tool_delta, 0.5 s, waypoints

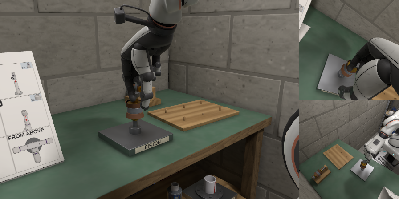R -32 189 656, 0 100 1, -47 -1 88, 30, tips 21 30 177, 21 100 178, 9 62 105, -14 57 94, -30 56 84. Base. Camera 1095, 0 28 96, 100 1 0

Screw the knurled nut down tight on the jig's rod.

R484555505501500500501t500500500i500503501m500500500r500500499l500500500 B500500500
